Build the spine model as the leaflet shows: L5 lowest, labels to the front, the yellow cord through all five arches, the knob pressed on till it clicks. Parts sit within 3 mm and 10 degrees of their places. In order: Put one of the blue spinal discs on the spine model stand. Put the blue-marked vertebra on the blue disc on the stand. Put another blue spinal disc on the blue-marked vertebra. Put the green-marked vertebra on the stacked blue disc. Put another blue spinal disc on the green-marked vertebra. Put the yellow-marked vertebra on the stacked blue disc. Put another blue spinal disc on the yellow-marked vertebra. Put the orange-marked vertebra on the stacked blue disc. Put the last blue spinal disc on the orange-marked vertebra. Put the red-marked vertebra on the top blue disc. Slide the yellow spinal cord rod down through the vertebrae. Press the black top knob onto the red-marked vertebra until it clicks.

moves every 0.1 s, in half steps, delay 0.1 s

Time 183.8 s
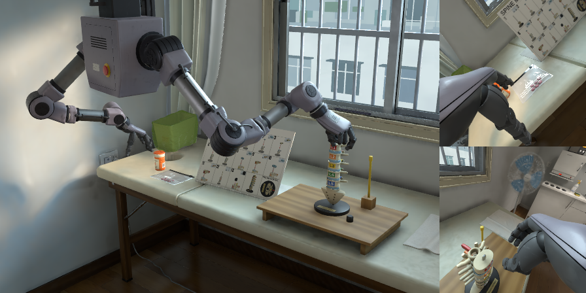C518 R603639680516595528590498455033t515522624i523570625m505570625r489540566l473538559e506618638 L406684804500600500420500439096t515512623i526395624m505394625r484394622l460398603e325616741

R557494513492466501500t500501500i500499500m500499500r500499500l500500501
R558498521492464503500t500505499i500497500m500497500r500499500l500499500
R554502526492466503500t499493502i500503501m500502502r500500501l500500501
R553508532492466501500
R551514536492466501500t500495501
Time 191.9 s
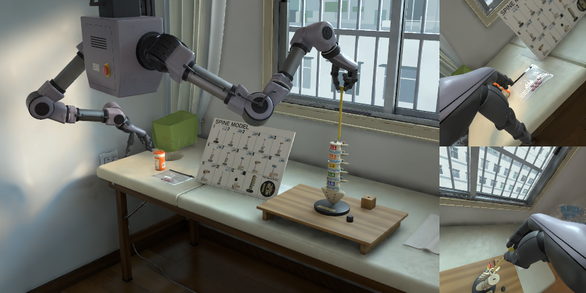C518 R603594699499598520599498515007t517534625i521557626m505555625r489540566l473538560e527603658 L406684804500600500420500439096t515512623i526395624m505394625r484394622l460398603e325616741

hold
hold
hold
hold
hold
R500502498502500500500
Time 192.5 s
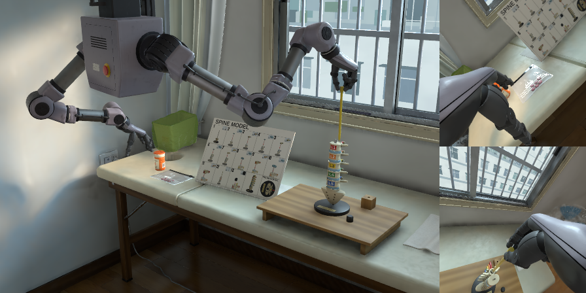C518 R603594699499598520599498515007t517534625i521557626m505555625r489540566l473538560e527603658 L406684804500600500420500439096t515512623i526395624m505394625r484394622l460398603e325616741

R502504498
R500506500
R500508502
R500510500
R500512498
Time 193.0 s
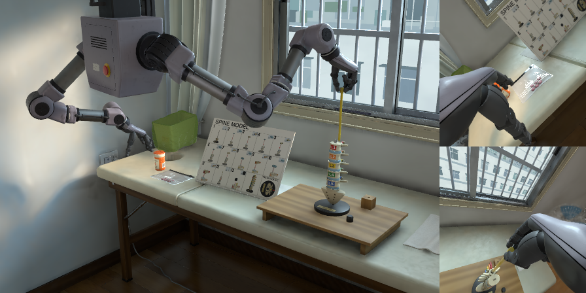C518 R603595699499598520599498515007t517534625i521557626m505555625r489540566l473538560e526604656 L406684804500600500420500439096t515512623i526395624m505394625r484394622l460398603e325616741

R500510500
R500510502
hold
hold
hold
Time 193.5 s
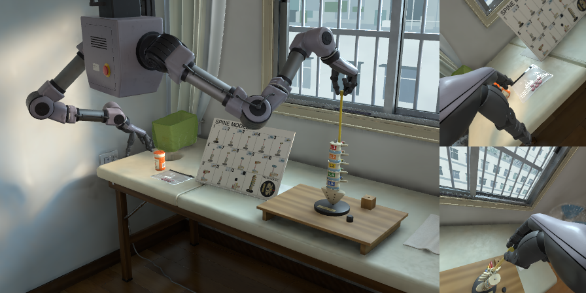C518 R603597699499598520599498515007t517534625i521557626m505555625r489540566l473538560e525605655 L406684804500600500420500439096t515512623i526395624m505394625r484394622l460398603e325616741

hold
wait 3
R500506498502500500500
R500514498
R500520498
R500524500
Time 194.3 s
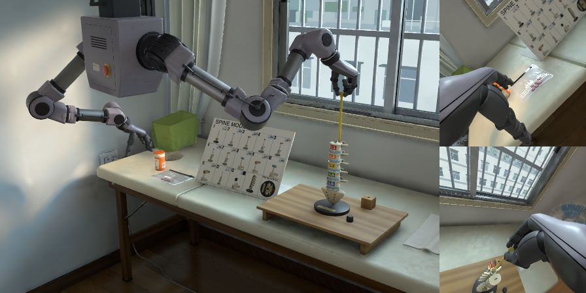C518 R603599699499598521599498515007t517534625i521557626m505555625r489540566l473538560e524606653 L406684804500600500420500439096t515512623i526395624m505394625r484394622l460398603e325616741

R500532500
R500538500
R500546500
R500552500
R500552500
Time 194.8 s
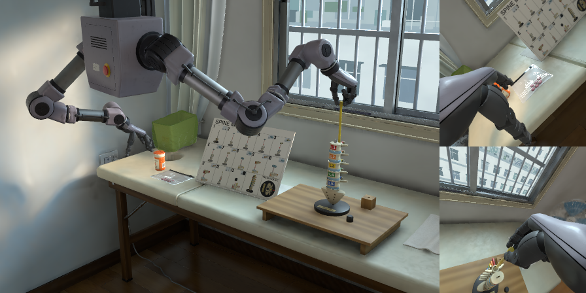C518 R603609699499598521599498515007t517534625i521557626m505555625r489540566l473538560e520610650 L406684804500600500420500439096t515512623i526395624m505394625r484394622l460398603e325616741

R500554500
R500554500
R500554500
R500552500
R500552500
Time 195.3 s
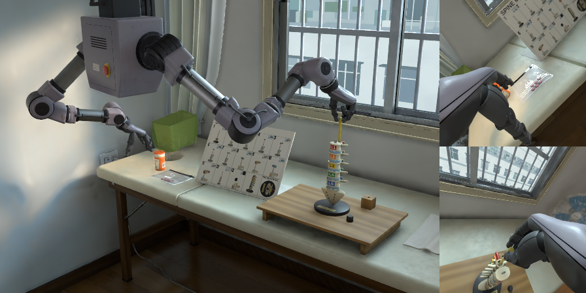C518 R603624699499598521599498515007t517534625i521557626m505555625r489540566l473538560e515616649 L406684804500600500420500439096t515512623i526395624m505394625r484394622l460398603e325616741

R500550500
R498544500
R498536500
R500530500
R502520500
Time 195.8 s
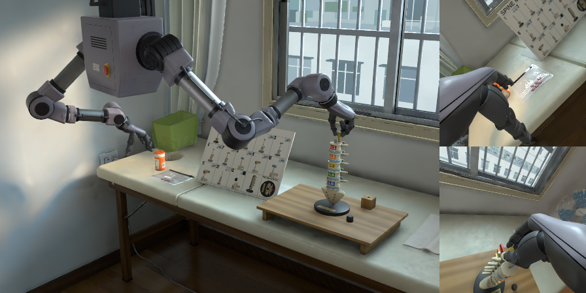C518 R603636699499598521599498515007t517534625i521557626m505555625r489540566l473538560e511620649 L406684804500600500420500439096t515512623i526395624m505394625r484394622l460398603e325616741

R500512500
R500506500
hold
hold
hold
Rt500502500m500501500
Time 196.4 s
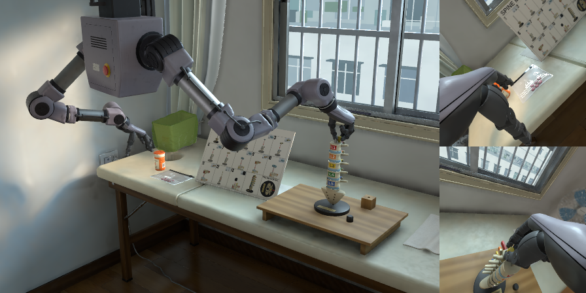C518 R603638699499598521599498515007t517534625i521557626m505555625r489540566l473538560e510620649 L406684804500600500420500439096t515512623i526395624m505394625r484394622l460398603e325616741

Rt500501500m500500499
Rt500499500i500501500m500501500
hold
Rt500498500i500502500m500501500
Rt500498500i500502500m500501500
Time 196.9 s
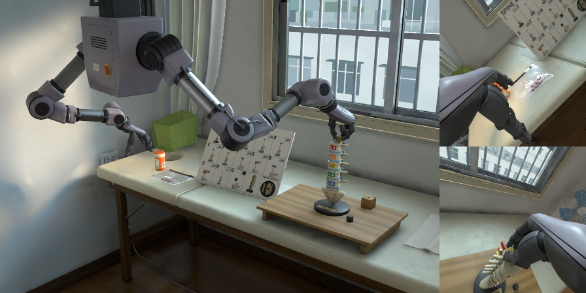C518 R603638699499598521599498515011t517533625i521559626m505557625r489540566l473538560e510620649 L406684804500600500420500439096t515512623i526395624m505394625r484394622l460398603e325616741

Rt500495500i501505500m500505500
Rt499493499i501508499m500509500
Ri501507499m500509500
Rt499497500
Rt499500500m500502500
hold
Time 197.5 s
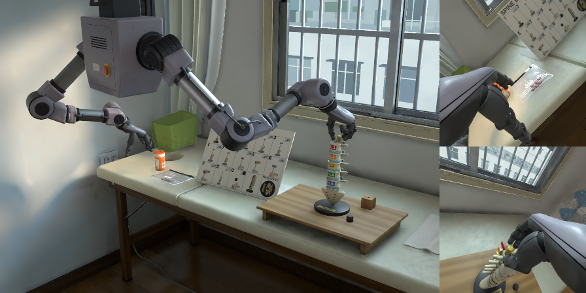C518 R603638699499598521599498515027t516526624i522567625m505567625r489540566l473538560e510620649 L406684804500600500420500439096t515512623i526395624m505394625r484394622l460398603e325616741

R500496500
R500486498
R501474492
R503464484
R504460478
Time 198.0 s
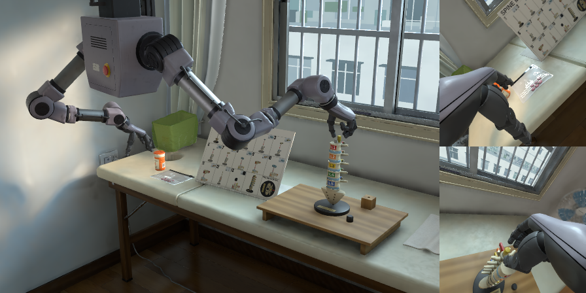C518 R603633697499598521599497515026t515526624i522568625m505567625r489540566l473538560e512618647 L406684804500600500420500439096t515512623i526395624m505394625r484394622l460398603e325616741

R504464474500498500500
R504476476
R501490488
hold
R500500502
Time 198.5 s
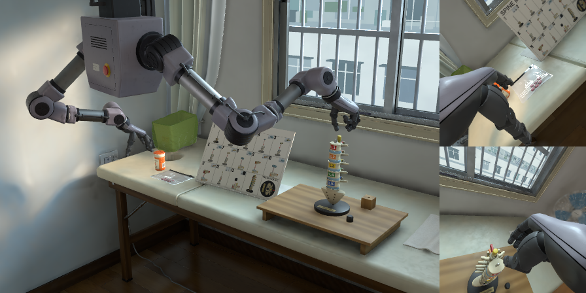C518 R604628693499598521599497516026t515526624i522568625m505567625r489540566l473538560e513613641 L406684804500600500420500439096t515512623i526395624m505394625r484394622l460398603e325616741

hold
R501508492500502500500t500496500i500503500m500504500
R500528480t500493500i501507500m500507500
R499548464500506500500
R498560450500512500500
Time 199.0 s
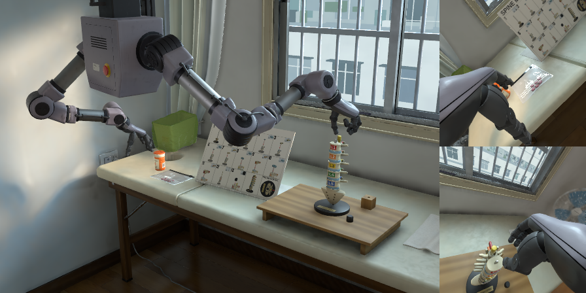C518 R604634689500598521599498513038t515521624i523573625m505573625r489540566l473538560e511612637 L406684804500600500420500439096t515512623i526395624m505394625r484394622l460398603e325616741

R498568444500516500500
R498574444500518500500
R498582450500520502500
R501588460498522502500
R502590472498522500500
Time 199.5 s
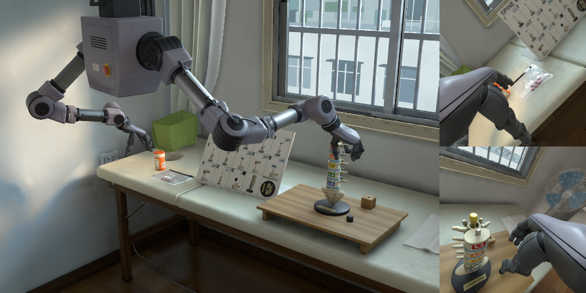C518 R604654675502598521600499496040t515520624i523575625m505574625r489540566l473538560e503615631 L406684804500600500420500439096t515512623i526395624m505394625r484394622l460398603e325616741

R504594478500522500500
R506596479500522500500
R507594481500522500500
R507590483500520500500
R507580481500516498500
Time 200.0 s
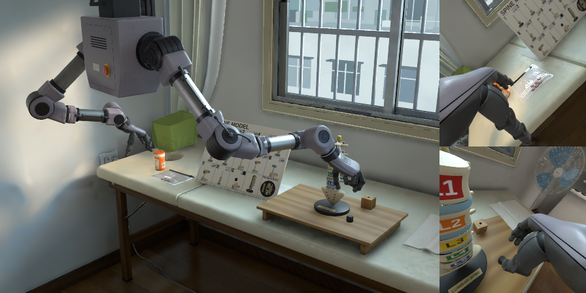C518 R605679669505598521597500476040t515520624i523575625m505574625r489540566l473538560e500626643 L406684804500600500420500439096t515512623i526395624m505394625r484394622l460398603e325616741

R507570481500514498500
R505554484500510500500
R503542490500506500500
R504526494
R502516498
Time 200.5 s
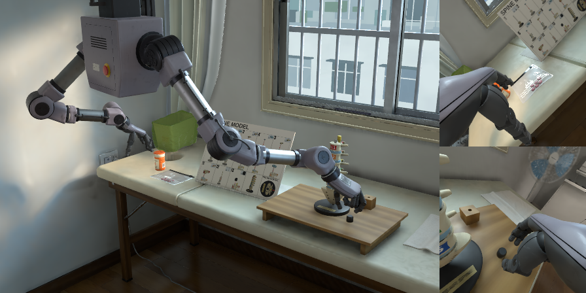C518 R606693665507598521595500469040t515520624i523575625m505574625r489540566l473538560e500628650 L406684804500600500421500439096t515512623i526395624m505394625r484394622l460398603e325616741

R500506498
hold
hold
hold
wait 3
R509504507
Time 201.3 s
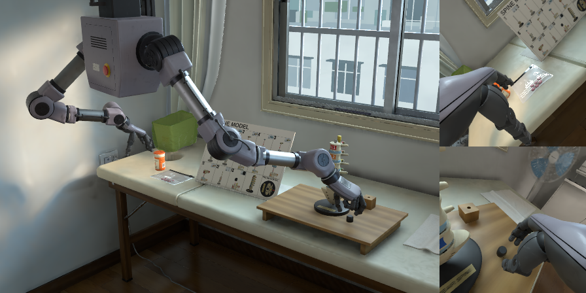C518 R606694665507598520595500469040t515520624i523575625m505574625r489540566l473538560e500629651 L406684804500600500420500439096t515512623i526395624m505394625r484394622l460398603e325616741

R515508513
R515516515498502500500
R509524509
R504528506
R502526502
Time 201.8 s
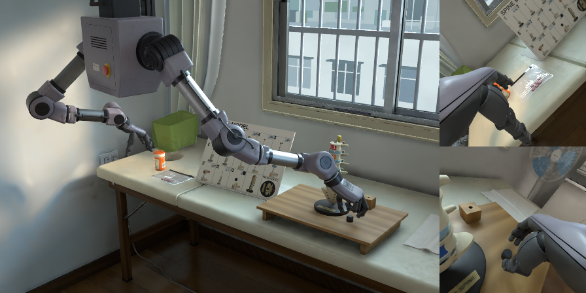C518 R609699668507598519595500468040t515520624i523575625m505574625r489540566l473538560e505628659 L406684804500600500420500439096t515512623i526395624m505394625r484394622l460398603e325616741

R500518502
R500512500
hold
hold
hold
hold
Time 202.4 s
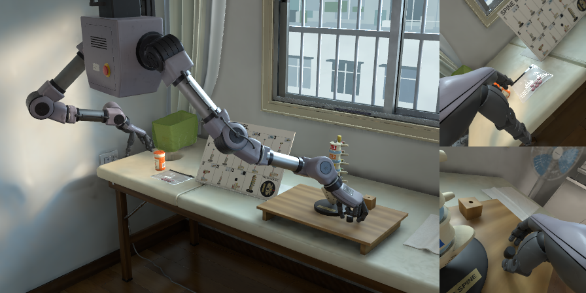C518 R610702668507598519595499468040t515520624i523575625m505574625r489540566l473538560e506628661 L406684804500600500420500439096t515512623i526395624m505394625r484394622l460398603e325616741

Rt500504500i500497500m500496500
Rt500505500i500496500m500495500
Rt500505500i500496500m500495500
Rt500504500i500496500m500495500
Rt500504500i500496500m500495500
Ri500496500m500495500
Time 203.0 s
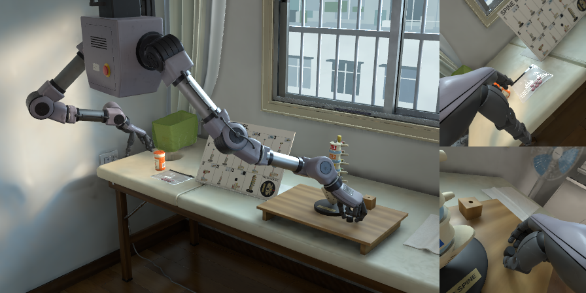C518 R610702668507598519595499468026t515526624i522568625m505566625r489540566l473538560e506628661 L406684804500600500420500439096t515512623i526395624m505394625r484394622l460398603e325616741

Rt500504500i500496500m500495500
Rt500504500i500496500m500495500
Rt500504500i500496500m500495500
Rt500499500i500496500m500500499
Ri500496500
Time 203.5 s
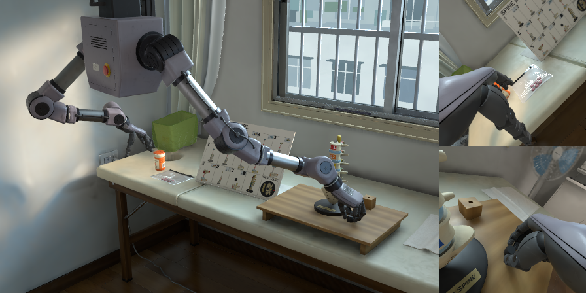C518 R610702668507598519595499468019t515528625i522563625m505562626r489540566l473538560e506628661 L406684804500600500420500439096t515512623i526395624m505394625r484394622l460398603e325616741

Rt500507498i500498499m500496498
Rt502521494i500494498m500490497r500500498l500500498
Rt502522493i499493497m500489496r500500497
Rt502523492i499490496m500488495r500500497l500500497
Rt502523492i499489496m500487495r500500497
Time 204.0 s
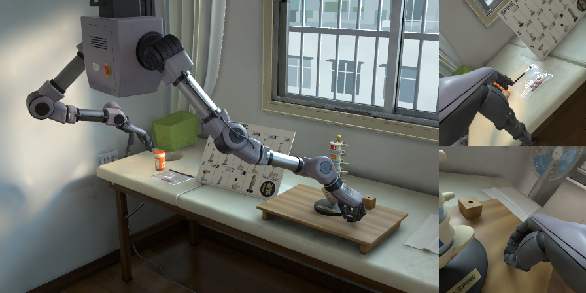C518 R610702668507598519595499468016t515531624i522562625m505561625r489540563l473538557e506628661 L406684804500600500420500439096t515512623i526395624m505394625r484394622l460398603e325616741

Rr500500497l500500498
Rr500500497l500500498
Rr500501497l500500498
R500496500
R500486500i499490497r500501497l500501498
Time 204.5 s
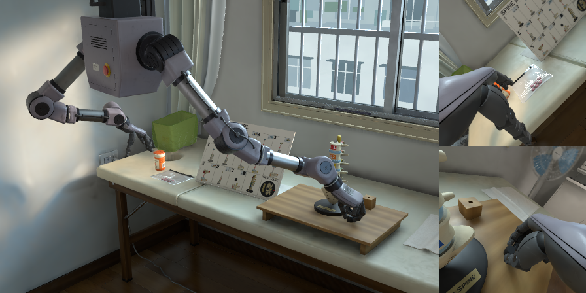C518 R610701668507598519595499468015t515530624i522561625m505560625r488541559l473538554e506628661 L406684804500600500420500439096t515512623i526395624m505394625r484394622l460398603e325616741

R498470502
R496456504
R493444511t502525490i499489496m500487493r500501499l500501498
R487428517t503528489i499487496m500485493r500502499
R479418520t503531487i499485494m500484491l500501499
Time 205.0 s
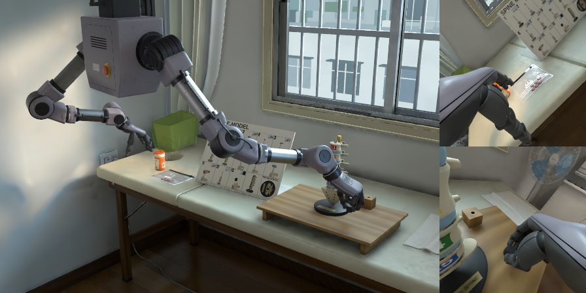C518 R608688670507598519595499468015t515531624i522562625m505560625r488543556l472539551e501629652 L406684804500600500420500439096t515512623i526395624m505394625r484394622l460398603e325616741

R474412520t503532486m500483491
R473408518502502500500
R473406516
R473406514
R473408514
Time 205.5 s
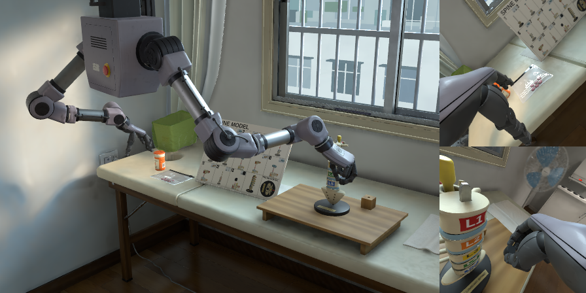C518 R601663675509598520594498467015t515531624i522561625m505560625r488543555l472540551e498625639 L406684804500600500420500439096t515512623i526395624m505394625r484394622l460398603e325616742

R475408516
R477406518
R482414524500498502500
R487424535
R491442539500498502500
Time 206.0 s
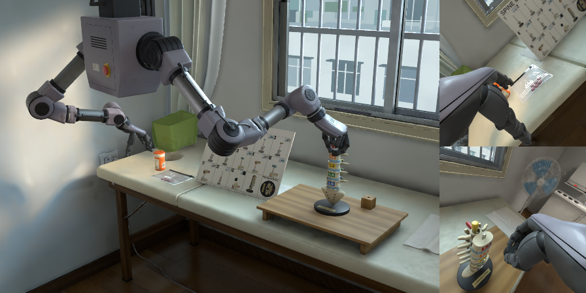C518 R595642679508598519595498467015t515531624i522561625m505560625r488543555l472540551e501618632 L406684804500600500420500439096t515512623i526395624m505394625r484394622l460398603e325616742

R491458539
R492470531t504529488i499487495
R495480518t503522492i499490497m500487493l500501499
R499490508
R500496502t502523492
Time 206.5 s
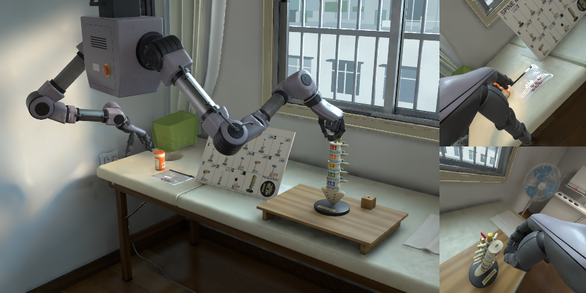C518 R593633687507598520595499468015t516531624i522562625m505560625r488543555l472541550e505621641 L406684804500600500421500439096t515512623i526395624m505394625r484394622l460398603e325616741

hold
hold
hold
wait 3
R507500509
R516500521500500502500
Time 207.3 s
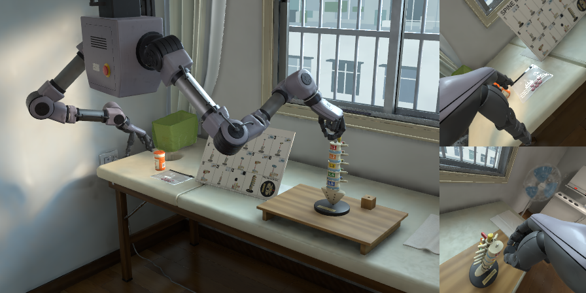C518 R593633688507598520595499468015t516531624i522561625m505560625r488543555l472541550e506621643 L406684804500600500420500439096t515512623i526395624m505394625r484394622l460398603e325616741

R522500526
R522500526
R516502519
R509504509
R504506504
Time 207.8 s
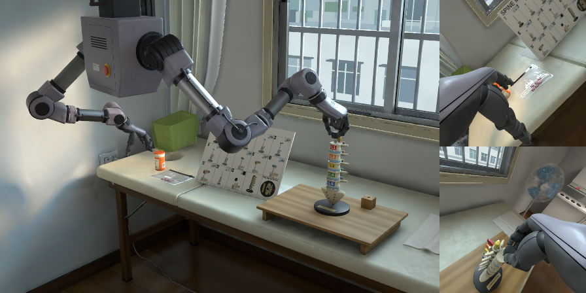C518 R598633693506598520595501468015t516531624i522561625m505560625r488543555l472541550e508624654 L406684804500600500420500439096t515512623i526395624m505394625r484394622l460398603e325616741

R502504502
R500506500
R500506500
R500508500
R500506500
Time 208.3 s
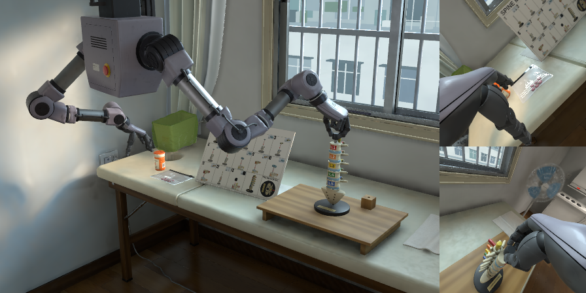C518 R599634694506598520595500468015t516531624i522561625m505560625r488543555l472541550e508624655 L406684804500600500420500439096t515512623i526395624m505394625r484394622l460398603e325616741

R500506500
R500506500
hold
hold
R500500500t501523492
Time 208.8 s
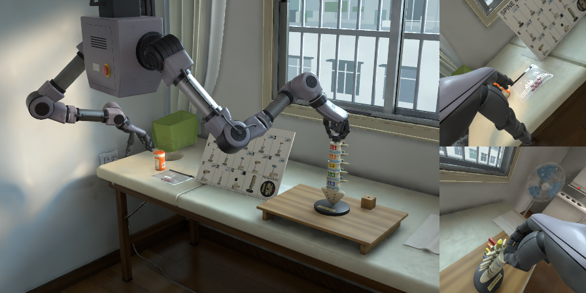C518 R599636694506598520595500468015t516531624i522561625m505560625r488543555l472541550e507625655 L406684804500600500420500439096t515512623i526395624m505394625r484394622l460398603e325616741

hold
hold
R500504500
R500510500
R500514500
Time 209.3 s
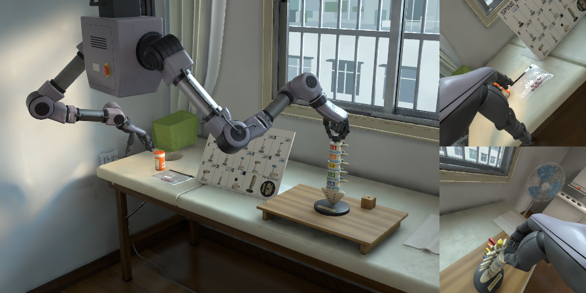C518 R599636694506598520595500468015t515531624i522561625m505560625r488543555l472541550e507625655 L406684804500600500420500439096t515512623i526395624m505394625r484394622l460398603e325616741

R500514500
R498516498t502525491i499490496m500486493
R498518498t502528489i499488496m500485493
R498522498t503532487i499487495m500484492
R496522500t503533486m500483491
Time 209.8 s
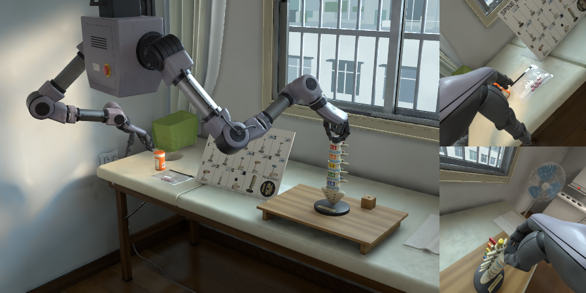C518 R599638694507598520595500468015t515530624i522560625m505560624r488543555l472541550e506626655 L406684804500600500420500439096t515512623i526395624m505394625r484394622l460398603e325616741

R496522498t504534485i499486494m500485493
hold
hold
hold
R496514498
R496508498
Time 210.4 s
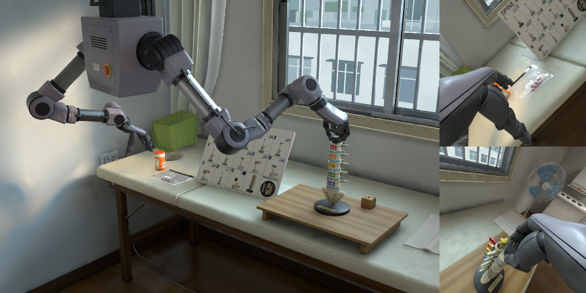C518 R599638694507598520595500468015t515530624i522560624m505560624r488543555l472541550e506626655 L406684804500600500421500439096t515512623i526395624m505394625r484394622l460398603e325616741

R498502498
R498496498
R498494498
R500492498t504532486m500483491
hold
